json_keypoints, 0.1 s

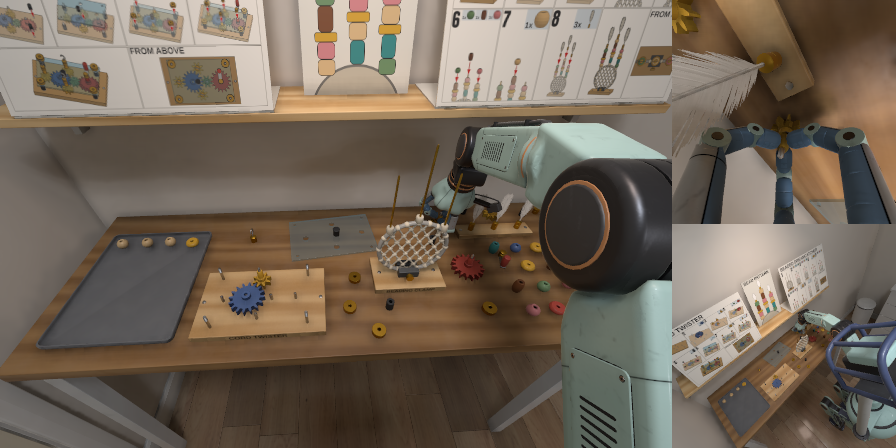R 658 -89 26, 31 -1 -95, -48 86 -16, 8, tips 0 -13 131, 11 6 132, -10 6 131. Base. Head -3 42. Camera 105 206 518, 74 -4 -67, -5 -100 0
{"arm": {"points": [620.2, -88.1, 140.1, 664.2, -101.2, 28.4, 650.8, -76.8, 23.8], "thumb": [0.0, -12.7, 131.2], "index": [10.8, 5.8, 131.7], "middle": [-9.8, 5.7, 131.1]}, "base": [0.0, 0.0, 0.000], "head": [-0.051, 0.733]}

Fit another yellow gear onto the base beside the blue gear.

{"arm": {"points": [614.7, -88.4, 144.4, 662.2, -97.6, 34.2, 652.9, -80.4, 30.5], "thumb": [0.0, -9.7, 129.3], "index": [5.5, 3.4, 128.4], "middle": [-5.7, 3.2, 128.6]}, "base": [0.0, 0.2, 0.000]}
